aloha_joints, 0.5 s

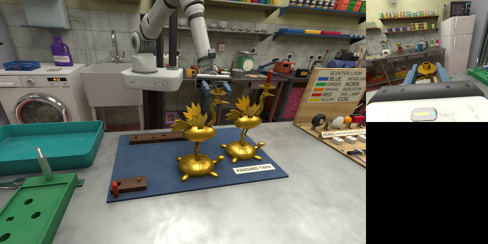R joints -46 49 105 -137 71 -17, 649 394 272, 100 9 0, 9 -100 -1, 47. Torso joints 587. Camera 1118 340 408, -89 -7 -45, -11 99 5
[-0.794, 0.861, 1.829, -2.387, 1.233, -0.296, 0.43, 0.587]

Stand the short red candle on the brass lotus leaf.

[-0.794, 0.861, 1.827, -2.387, 1.231, -0.298, 0.67, 0.587]
